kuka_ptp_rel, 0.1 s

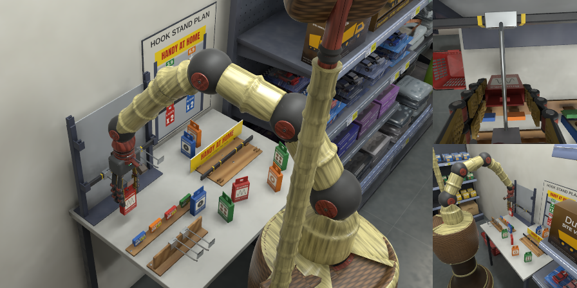R joints -28 37 31 74 0 37 10, 602 305 132, 0 0 -100, 31 -95 0, 57. Torso joints 304. Camera -554 788 1447, 61 -44 -66, -54 -84 6

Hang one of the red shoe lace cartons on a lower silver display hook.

PTP_REL {A1 0.15, A2 1.09, A3 -0.63, A4 -1.35, A5 0.00, A6 0.89, A7 -0.15}
GRIP(55.1)
